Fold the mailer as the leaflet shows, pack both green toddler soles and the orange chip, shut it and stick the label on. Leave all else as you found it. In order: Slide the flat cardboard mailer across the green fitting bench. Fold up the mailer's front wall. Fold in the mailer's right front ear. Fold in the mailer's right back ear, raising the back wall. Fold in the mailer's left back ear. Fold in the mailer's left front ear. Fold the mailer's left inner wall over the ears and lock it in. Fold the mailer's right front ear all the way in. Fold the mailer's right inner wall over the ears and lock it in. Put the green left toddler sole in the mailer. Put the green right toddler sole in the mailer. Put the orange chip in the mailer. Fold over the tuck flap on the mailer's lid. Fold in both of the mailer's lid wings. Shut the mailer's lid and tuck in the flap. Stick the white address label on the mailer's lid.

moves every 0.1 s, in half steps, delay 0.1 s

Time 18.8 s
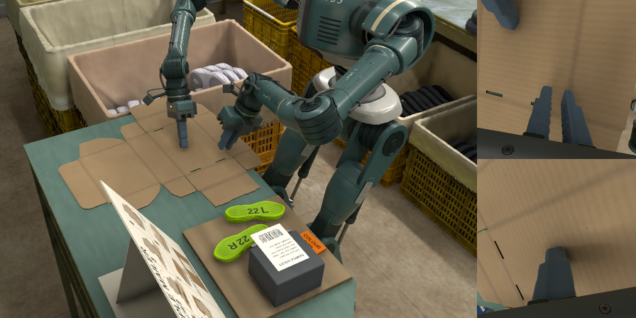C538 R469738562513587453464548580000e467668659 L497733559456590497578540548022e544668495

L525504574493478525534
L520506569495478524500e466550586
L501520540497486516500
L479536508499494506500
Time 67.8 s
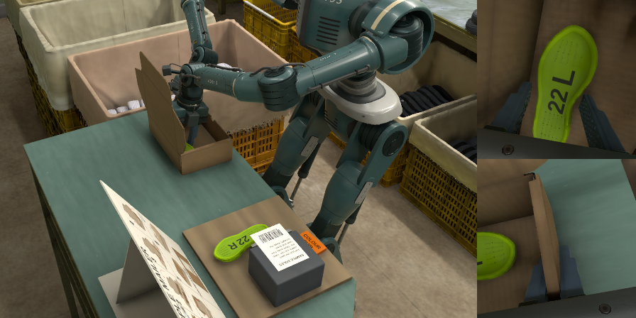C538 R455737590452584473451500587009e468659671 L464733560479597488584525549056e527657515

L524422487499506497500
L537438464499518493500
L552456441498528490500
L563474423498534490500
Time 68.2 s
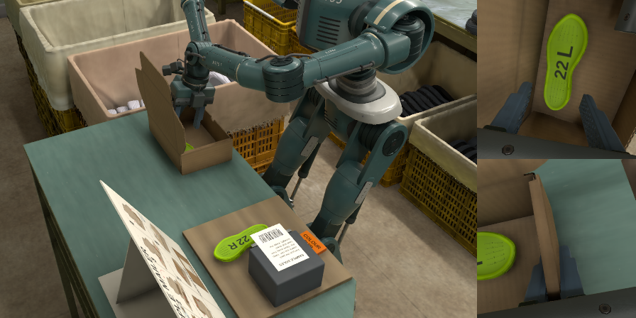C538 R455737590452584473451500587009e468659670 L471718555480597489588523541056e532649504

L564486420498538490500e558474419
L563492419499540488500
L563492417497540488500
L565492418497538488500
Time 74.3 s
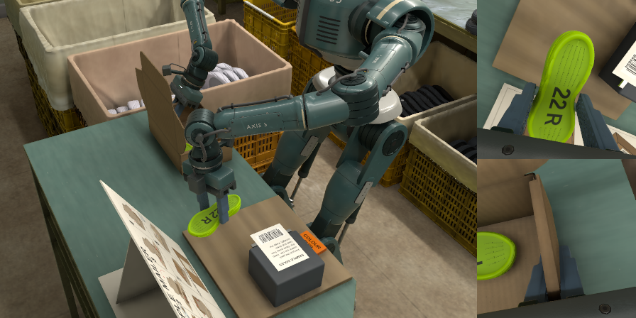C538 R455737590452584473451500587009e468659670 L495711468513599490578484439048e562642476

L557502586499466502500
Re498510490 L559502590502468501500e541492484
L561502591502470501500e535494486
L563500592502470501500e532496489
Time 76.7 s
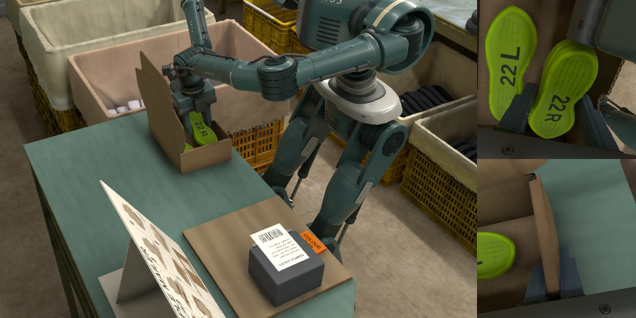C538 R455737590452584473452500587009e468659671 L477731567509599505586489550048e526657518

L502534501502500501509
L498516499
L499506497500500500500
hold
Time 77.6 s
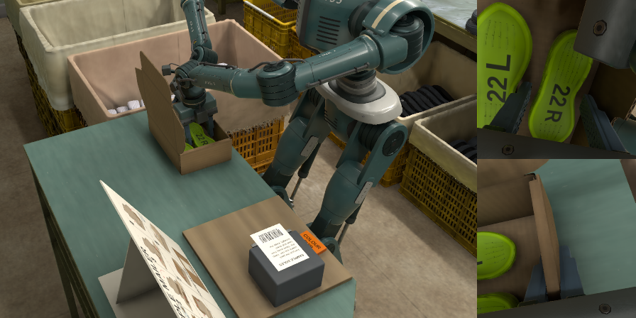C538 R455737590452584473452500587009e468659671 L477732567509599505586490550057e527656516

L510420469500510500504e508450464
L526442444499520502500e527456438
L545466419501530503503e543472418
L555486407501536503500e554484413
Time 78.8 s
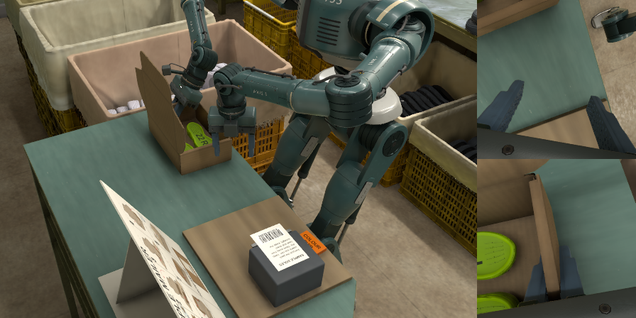C538 R455737590452584473451500587009e468659671 L506714518506600501599495486077e565642475

L556496405501540503504
L558496406499538502500
L559496404499538502503
L557496403499540502500
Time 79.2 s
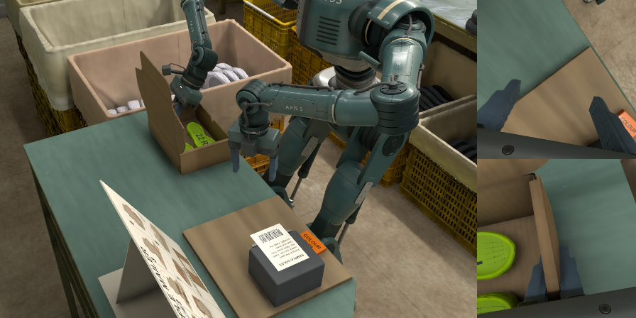C538 R455737590452584473451500587009e468659671 L519713499504600500591497459084e586642468

L556496405501540503506
L556496405501540503500e587496499
L556496405500538504500e582496503
L556496405498538504500e576500507
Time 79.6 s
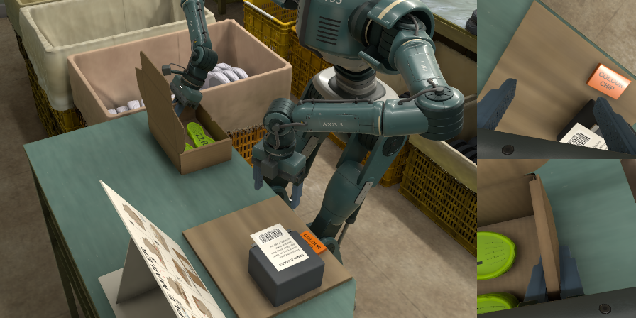C538 R455737590452584473451500587009e468659671 L531712478501600500576499435090e604642468

L555498411499536502500e562502509
L535498444500524500500
L512500479500510500500
hold
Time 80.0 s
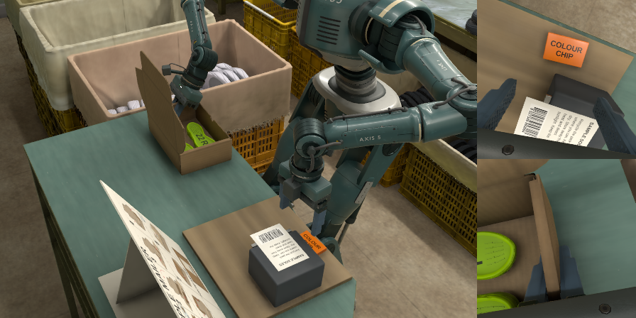C538 R455737590452584473451500587009e468659671 L541712464500600501561501421090e613642469

hold
L516528512
L533558524
L538574527500498500500
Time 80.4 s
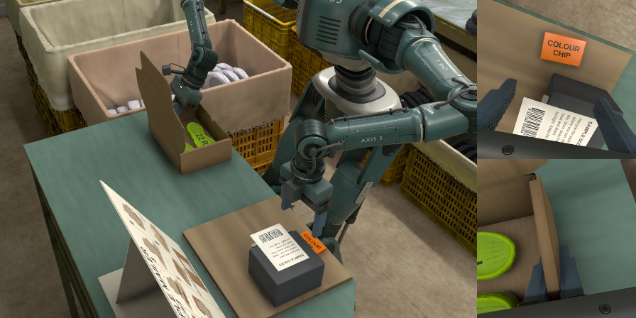C538 R455737590452584473451500587009e468659671 L543716466500600500561500421090e616643470

L531572523
L520568514
L508562506
L501550503
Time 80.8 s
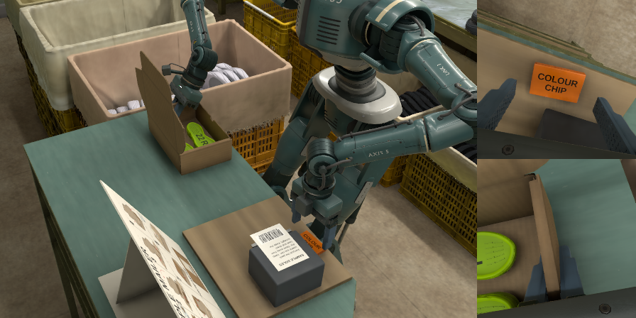C538 R455737590452584473451500587009e468659671 L549730469500600500562500421090e616646470

L499536502
L500520500
L498506499
hold
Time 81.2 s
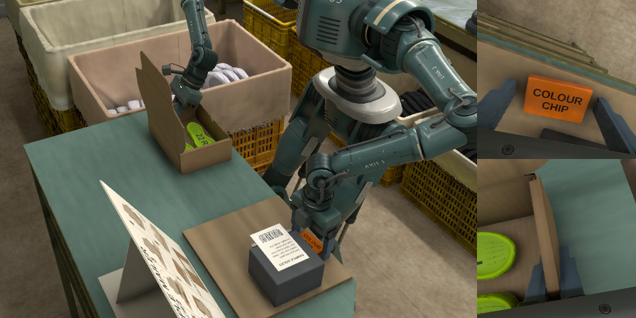C538 R455737590452584473451500587009e468659671 L549737470500600500562500421090e615648470

L498500499500500500497
hold
hold
L500500500500500500497
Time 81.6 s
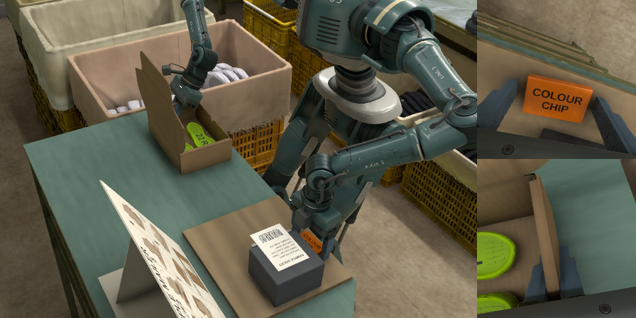C538 R455737590452584473451500587009e468659671 L549737470500600500562500421087e615648470

hold
L500500500500500500497
hold
L498500499500500500497
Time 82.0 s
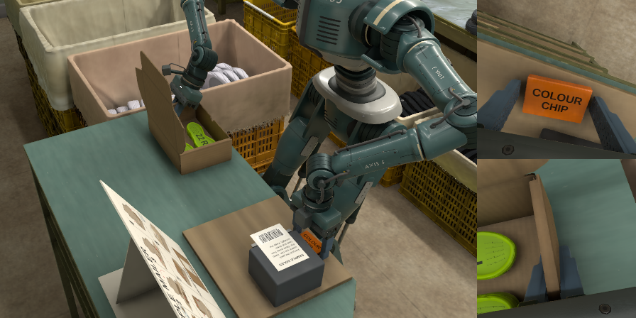C538 R455737590452584473451500587009e468659671 L549737470500600500562500421081e615648470

hold
L498500499500500500497
hold
L500500500500500500497
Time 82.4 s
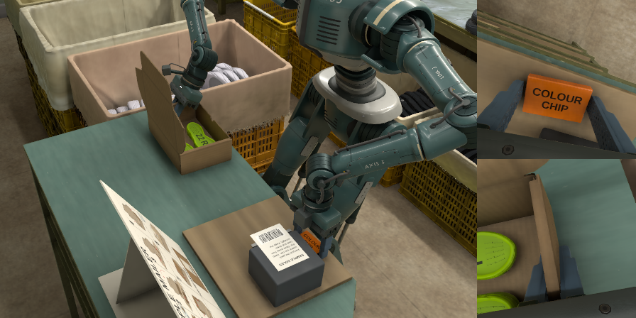C538 R455737590452584473451500587009e468659671 L549737469500600500562500421075e615648470

hold
L500502500500500500497
hold
L500502500500500500497
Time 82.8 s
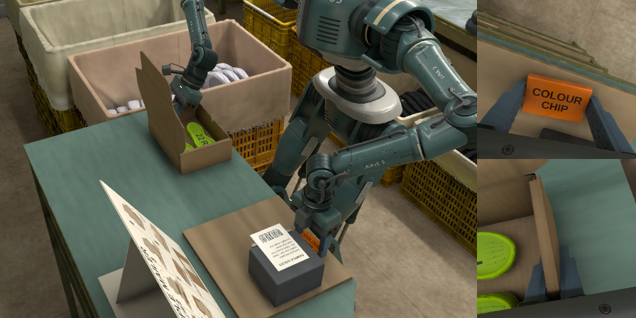C538 R455737590452584473451500587009e468659671 L549737470500600500562500421068e615648470

hold
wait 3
L498482499
L498460499
L498428499
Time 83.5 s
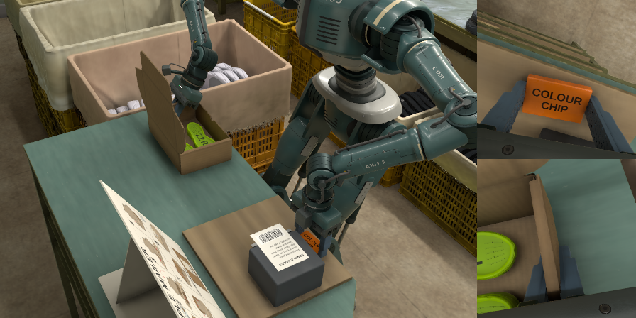C538 R455737590452584473451500587009e468659671 L549734469500600500562500421067e617647470

L496406503501498498500
L482408520501492498500
Re500512491 L464428543501484498500e477482493
L445462565500476500500e444484487
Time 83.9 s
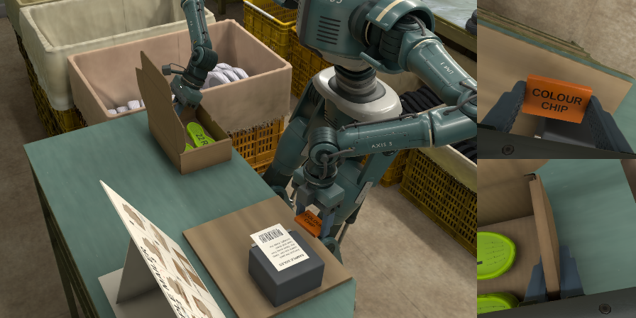C538 R455737590452584473451500587009e468659671 L546717472500600500565500424067e618643470

L434488579500470500500
L428504588501468498500
L427504589501468498500
L428504588500468500500e396500500
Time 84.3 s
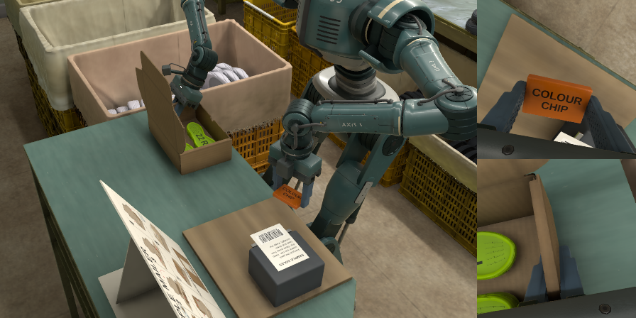C538 R455737590452584473451500587009e468659671 L532714489500600500579499439067e599642468

L428502588502466501500e395500508
L428502588502466501500e393500516
L428502588500466500500e391502524
L429502586500468500500e394504532
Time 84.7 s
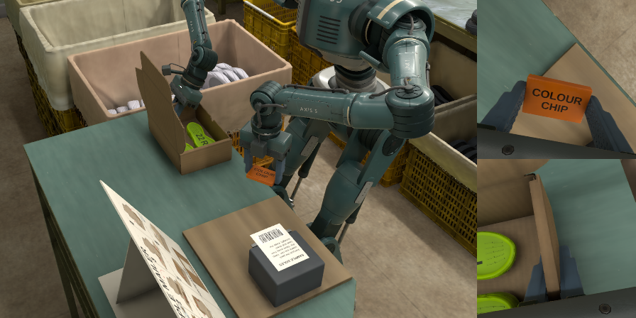C538 R455737590452584473451500587009e468659671 L517714507500600500591500460067e576642471

L429504586502468501500e398504538
L429504586502466501500e403506547
L428502588500466500500
L428502588500468500500
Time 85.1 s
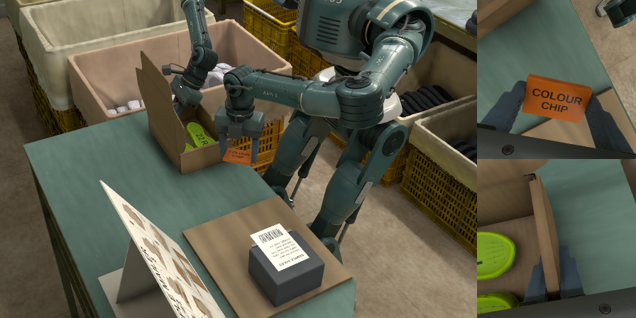C538 R455737590452584473451500587009e468659671 L502715525500600500598500483067e555644480

L426502587500468500500
L427502585500468500500
L429502586499468502500
L429504586501468503500e435506582
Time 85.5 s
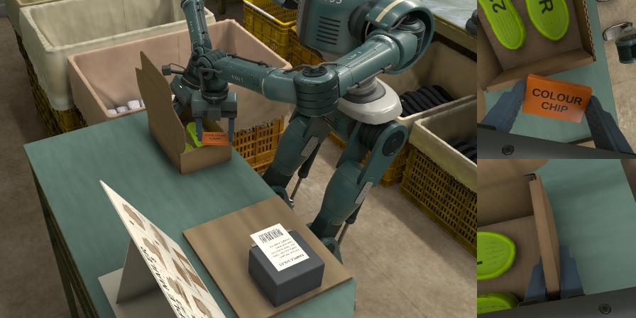C538 R455737590452584473451500587009e468659671 L487715543501600500600499506067e538647496

L432510583502468501500
L449536562500478500500
L469564538500488500500
L483574516
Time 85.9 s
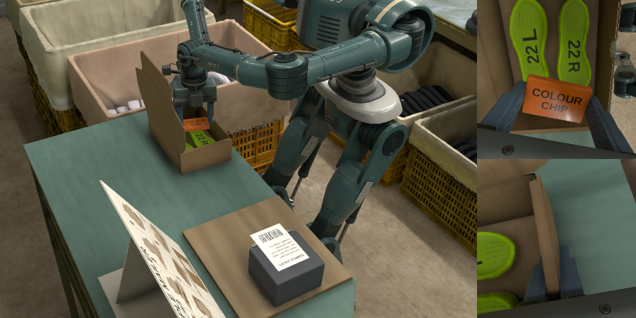C538 R455737590452584473451500587009e468659671 L474720559501600500597499525067e528652511

L492570507501498503500
L496552503
L500536500499500502509
L500518500
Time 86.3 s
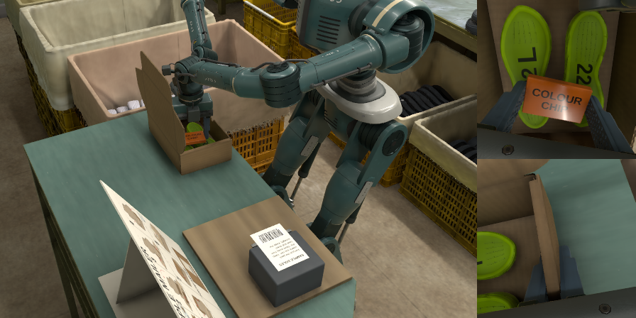C538 R455737590452584473451500587009e468659671 L473733560500600500596500527067e528658514

hold
hold
hold
hold
R496508505 L500464496e498474490
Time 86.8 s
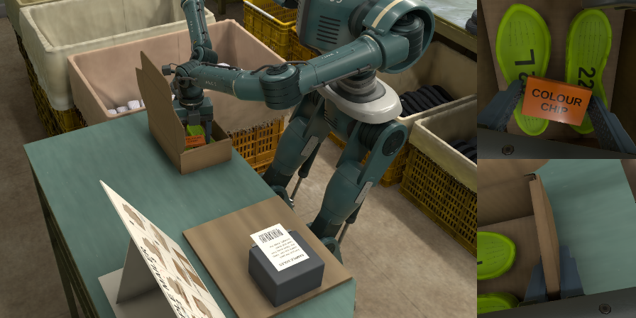C538 R455737590452584473451500587009e468659671 L473734560500600500596500526076e528659514

L502428492e501456478
L505410489503500499500e508448468
L508412484506498501488e513456464
L511412468515494505500e532460438
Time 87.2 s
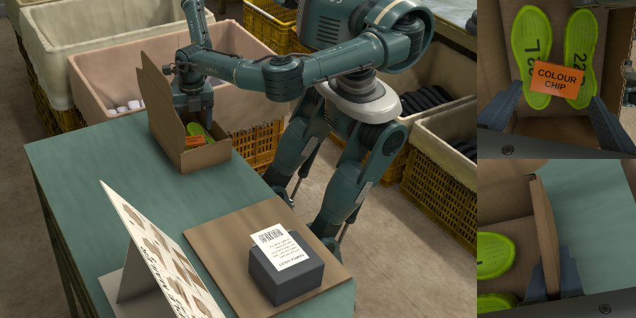C538 R455737590452583473451500587009e468659671 L474717558499600502596501527073e529649509

L515412454523490507480e549464419
L518412447527488508500
L518412447529488509488
L516414443531488510500
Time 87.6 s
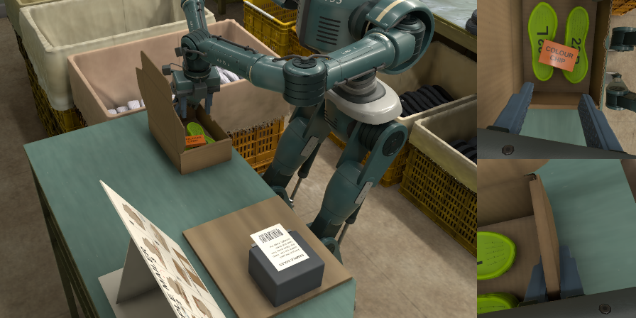C538 R455737590452584473451500587009e468659671 L478698548491598520594501535044e541643492

L511418439531488510500
L499422436529488509500
L485428433530488507500
L454450443532486508500e520506485
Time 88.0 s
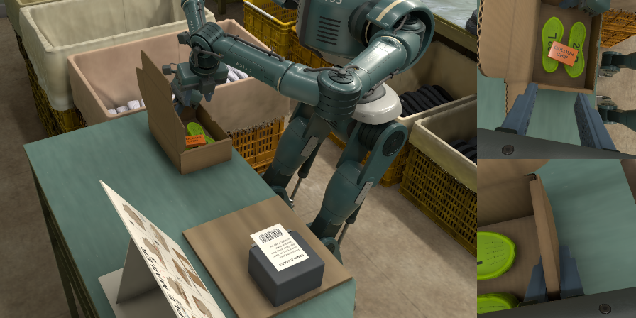C538 R455737590452583473451500587009e468659671 L478681535482590539590500543044e554643481

L428474464529488509500e490510506
L428498503519492507500
L442512539509496504500
L455520558504498502500
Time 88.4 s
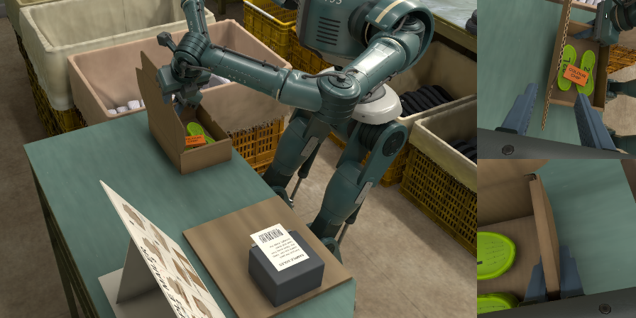C538 R455737590452584473451500587009e468659671 L465679534475582551588497548044e549645484

L463522560
L478516538
L493506514
hold
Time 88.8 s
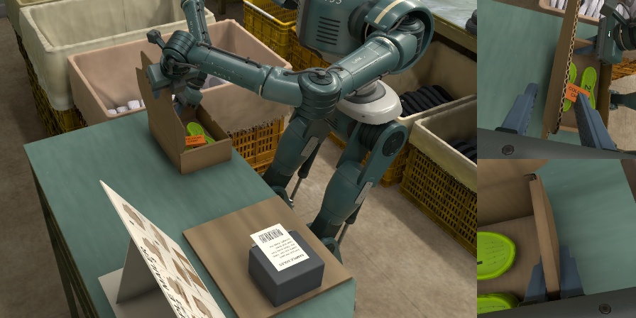C538 R455737590452584473451500587009e468659671 L460682542474582551587497549044e544647489

L500500500500500500460
R495508502 L498502499500500500460
L498502499500500500460
hold
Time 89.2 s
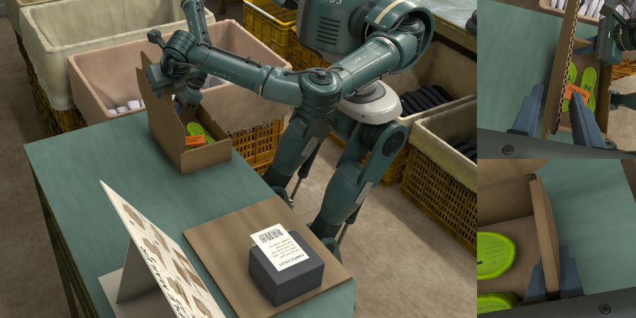C538 R455737590452584473451500587009e468659671 L460682542474582551587497549022e544647489

hold
hold
L500500500
hold
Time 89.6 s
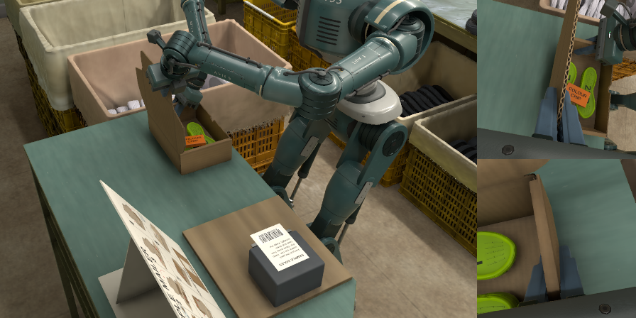C538 R455737590452584473451500587009e468659671 L460682542474582551587497549002e544647489

hold
hold
L502502501493502514500
L504502502485502528500
L505502503482502534500
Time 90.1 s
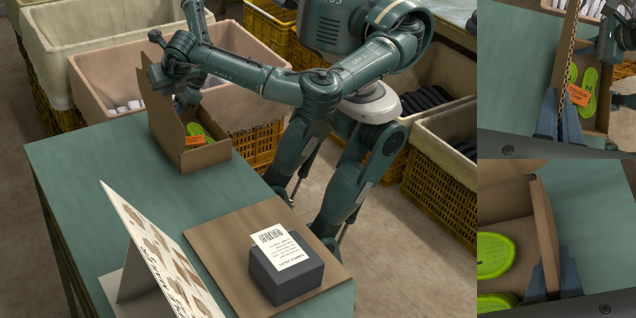C538 R455737590452584473451500587009e468659671 L460682542468582548587505549002e547647487

L504504502481502535500e532490473
L504506502481500535500
L504506502481500535500
L504508502481500535500
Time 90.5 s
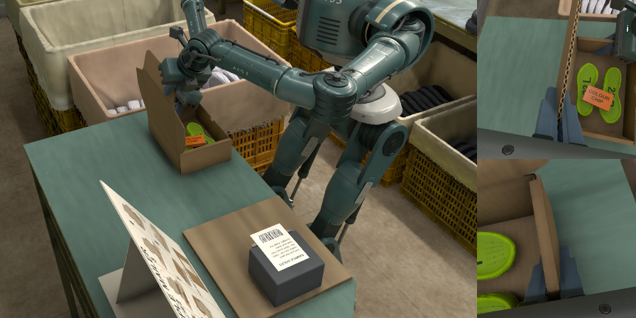C538 R455737590452584474452500587009e468659671 L462682543449578537582532546002e553645482

L502508501481502535500
L502510501481502535500
L502510501482502534500
L504512502482500534500
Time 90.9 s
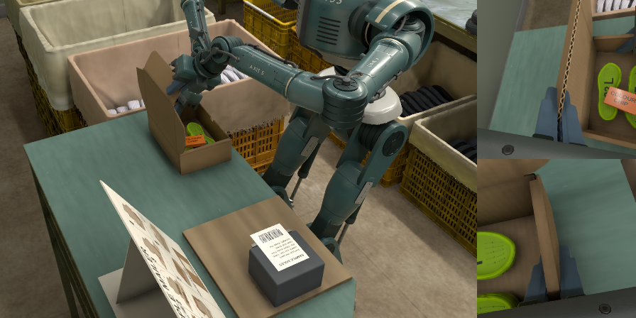C538 R455737590452584474452500588009e468659671 L462683543430567526571558540002e557647479

L502512501482500534500
L500514500482502534500
L500514500482502534500
L500514500484500534500
